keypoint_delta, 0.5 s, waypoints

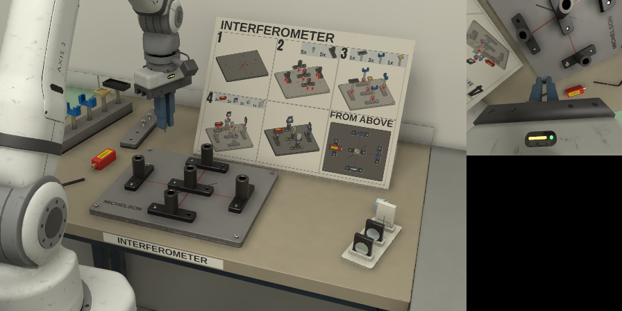R -132 571 1125, 0 100 0, -69 0 -72, 8. Base. Camera 670, 1 50 87, 100 -1 0

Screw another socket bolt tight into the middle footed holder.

R563493405479499499522499500
